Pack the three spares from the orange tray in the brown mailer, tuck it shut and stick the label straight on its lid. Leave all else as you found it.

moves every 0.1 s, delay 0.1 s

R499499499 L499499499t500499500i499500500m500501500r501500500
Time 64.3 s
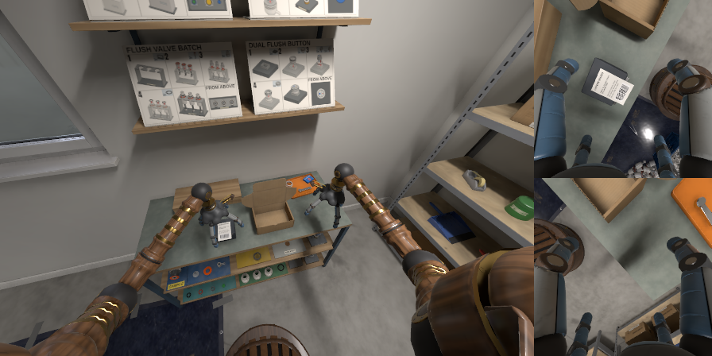C544 R579702400493600504595506531195t500390679i609500679m500609679r391500679e620645299 L439707378510599508599491490196t500610679i610500679m500390679r390500679e387656280

R497496497503498499500t500506500i494500500m500494500r506500500 L495495497503502501500t500494500i494500500m500506500r506500500
R494491494508494498500t500512500i489500500m500489500r511500500 L489488494506506503500t500488500i488500500m500512500r512500500
R491487492510492498500t500511500i489500500m500489500r511500500 L485483492509510505500t500489500i488500500m500511500r512500500
R490486491511492498500t500509500i489500500m500489500r511500500 L482480492510511506500t500491500i489500500m500511500r511500500
R490488492511492497500t500506500i489500500m500489500r511500500 L481480492510511506500t500494500i489500500m500511500r511500500e482496484
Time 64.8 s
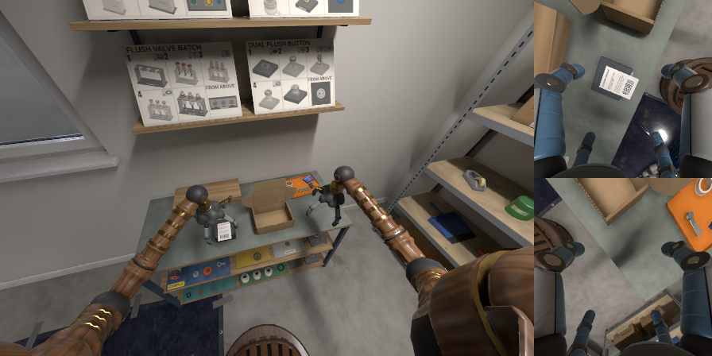C544 R576698398494599515592499540176t500402679i598500679m500598679r402500679e621647294 L434701377506598518598498478176t500598679i597500679m500403679r403500679e384657275

R491488493511492497500t500505500i489500500m500489500r511500500 L481481492510510507500t500495500i489500500m500511500r511500500e481494484
R491488493510492496500t500505500i489500500m500489500r511500500 L482482493510510508500t500495500i489500500m500511500r511500500
R491488493510492496500t500507500i489500500m500489500r511500500 L482481493509510508500t500493500i489500500m500511500r511500500
R491488492511492496500t500508500i489500500m500489500r511500500e506502485 L482480492509510508500t500492500i489500500m500511500r511500500
R491488492511492496500t500508500i489500500m500489500r511500500 L482481492509510508500t500491500i489500500m500511500r512500500
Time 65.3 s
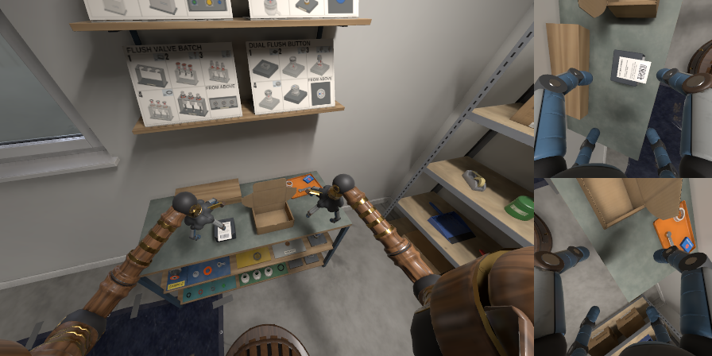C544 R572691395497594534584484552150t500412679i581500679m500581679r419500679e623651284 L424690374497593536590518461150t500588679i581500679m500419679r419500679e374655264

R491488492510492495500t500508500i489500500m500489500r511500500 L482481492508510509500t500491500i488500500m500511500r512500500
R490488492510493495500t500509500i489500500m500489500r511500500 L482481492508510509500t500491500i488500500m500512500r512500500e478486484
R490488492511493494500t500509500i488500500m500488500r512500500 L481481493509509510500t500491500i488500500m500512500r512500500e478484483
R491488493511493494500t500509500i488500500m500488500r512500500 L481481492508509510500t500491500i488500500m500512500r512500500
R492488493510493494500t500509500i488500500m500488500r512500500 L483481492508509510500t500490500i488500500m500512500r512500500
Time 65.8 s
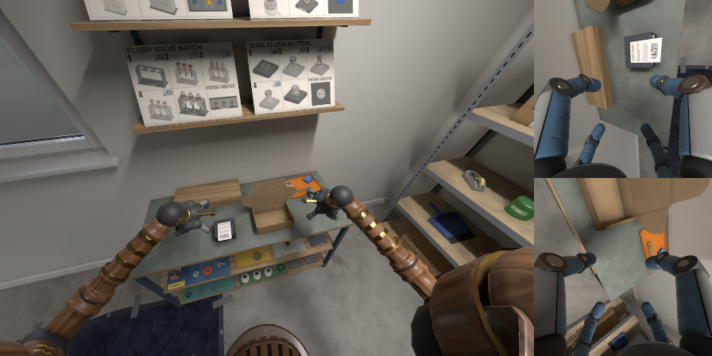C544 R567685392501585553573464558119t500426679i565500679m500565679r435500679e626651275 L413680371490584553576541450118t500574679i564500679m500436679r437500679e362648254

R492489492510493494500t500511500i487500500m500487500r513500500 L483481492508509511500t500488500i488500500m500512500r512500500
R492489492510493494500t500512500i487500500m500487500r513500500 L484482492508508510500t500488500i487500500m500513500r513500500
R492489493509494494500t500512500i487500500m500487500r513500500 L485484493507507509500t500488500i487500500m500513500r513500500
R494492495507496495500t500513500i487500500m500487500r513500500 L490489495504504507500t500487500i487500500m500513500r513500500
Rt500513499i488500499m500488499r512500499 L496495498t500487500i487500500m500513500r513500500
